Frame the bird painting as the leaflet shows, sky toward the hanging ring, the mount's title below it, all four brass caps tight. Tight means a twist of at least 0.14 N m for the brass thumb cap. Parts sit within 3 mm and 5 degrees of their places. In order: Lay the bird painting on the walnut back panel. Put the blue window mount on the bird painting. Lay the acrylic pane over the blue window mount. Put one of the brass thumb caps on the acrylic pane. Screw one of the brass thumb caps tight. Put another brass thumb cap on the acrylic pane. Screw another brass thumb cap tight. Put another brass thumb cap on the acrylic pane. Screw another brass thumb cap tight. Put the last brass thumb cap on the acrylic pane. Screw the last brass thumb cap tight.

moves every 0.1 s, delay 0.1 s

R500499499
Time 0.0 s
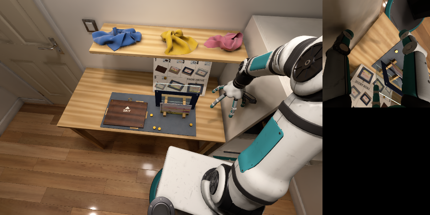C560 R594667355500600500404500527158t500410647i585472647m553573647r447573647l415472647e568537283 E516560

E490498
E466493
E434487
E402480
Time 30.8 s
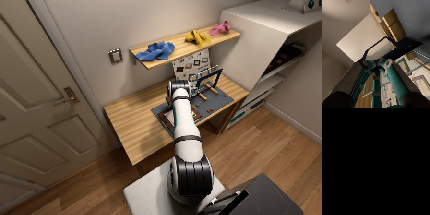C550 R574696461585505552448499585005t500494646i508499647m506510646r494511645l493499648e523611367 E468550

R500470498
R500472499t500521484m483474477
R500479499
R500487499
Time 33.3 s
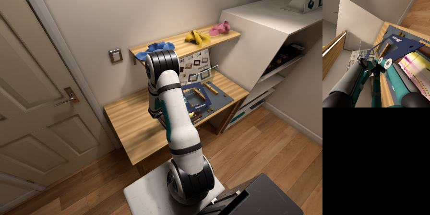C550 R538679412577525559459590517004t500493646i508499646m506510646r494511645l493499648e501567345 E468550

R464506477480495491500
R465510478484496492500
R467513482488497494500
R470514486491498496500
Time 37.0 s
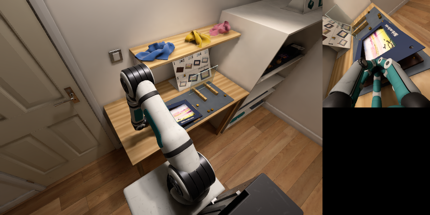C550 R512711397571549551459587473008t500492646i508497646m506513647r494513647l493497648e482581346 E468550

R500508499t500523484
Rr517471475
hold
R500500499
Rt500522484r517472475
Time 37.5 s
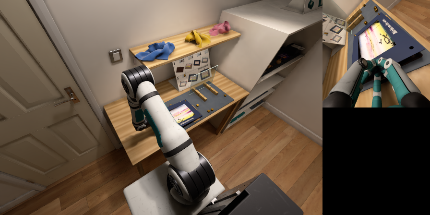C550 R512714397569552550456585471009t500492646i508498646m505514647r494514647l493497648e482582346 E468550

Rt500513490i481506483m489479482r511479483l522508481
Rt500494499i501499495m500495494r500495494l500500494
R501499499t500484500i516495500m509507499r491506499l485495498
R501499499t500487501i517495502m510509501r490509501l482495500
Rt500488502i516496503m511510502r490510502l483496502
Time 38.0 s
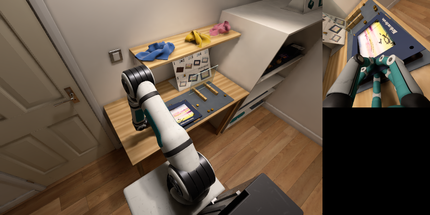C550 R512714397569554549456584470027t500479646i519494645m512518646r488518646l483493645e482582346 E468550

Rt500494501i508498501m505505501r495505501l491498501
Ri502499500m501501500r499501500l497500500
Rr501499500
hold
R501499500500500501500
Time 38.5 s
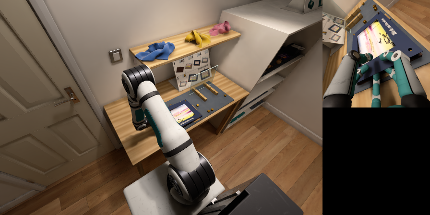C550 R512714397568554549455584470039t500473647i526491646m516522647r484523647l474492646e483582346 E468550

R501499500498500502500
R501498500497500503500
R501498500497500504500
R501498500497500503500
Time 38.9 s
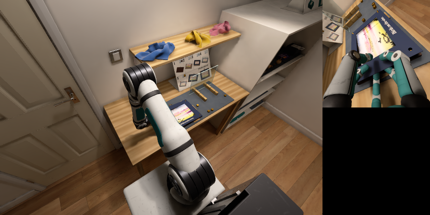C550 R512714397566558547452581467039t500473647i526491646m516522647r484522647l474492646e485579346 E468550

hold
hold
hold
R501499499
R502499498
